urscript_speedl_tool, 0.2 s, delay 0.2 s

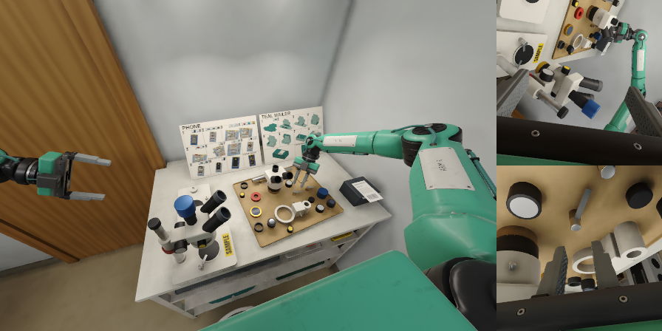R 247 613 538, -29 86 -41, 81 -1 -59, 28. L -436 368 333, 83 50 23, 39 -83 39, 110. Base. Camera 695, 0 68 73, 100 0 0

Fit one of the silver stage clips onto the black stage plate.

speedl(in_tool([0.007, -0.003, 0.034, 0.02, 0.02, 0.01]), a=5) # right
rq_move(190) # right
speedl(in_tool([0.000, 0.000, 0.000, 0.00, 0.00, 0.00]), a=5) # left
rq_move(0) # left
set_base([0.000, 0.000, 0.00])
